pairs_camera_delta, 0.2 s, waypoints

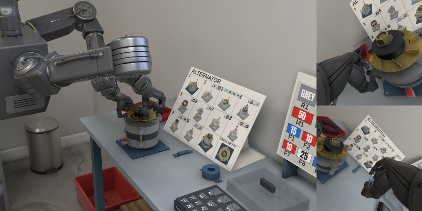R -18 26 1404, 0 92 39, 78 -25 57, 13, tips 14 21 90, 14 57 92, 6 37 62, -8 33 56, -18 33 50. L -131 44 1640, 4 93 37, -62 31 -72, 13, tips 17 -21 90, 14 -58 92, 5 -37 57, -8 -34 50, -18 -33 46. Base. Camera 795, 0 -92 -39

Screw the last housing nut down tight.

R: position x=+0 y=+0 z=+0 grip=+15 thumb thumb_x=-1 thumb_y=-11 thumb_z=+2 index index_x=-1 index_y=+12 index_z=+2 middle middle_x=+0 middle_y=+0 middle_z=+0 ring ring_x=+0 ring_y=+0 ring_z=-1 little little_x=+1 little_y=+0 little_z=-1 | L: position x=+0 y=-13 z=-5 rotation rx=+0.0 ry=+0.3 rz=-0.1 grip=+5 thumb thumb_x=-2 thumb_y=+4 thumb_z=+0 index index_x=+0 index_y=-4 index_z=-1 middle middle_x=+0 middle_y=+0 middle_z=+4 ring ring_x=+0 ring_y=+0 ring_z=+3 little little_x=+0 little_y=+0 little_z=+1 | base forward=+0 left=+0 turn_left=+0.0
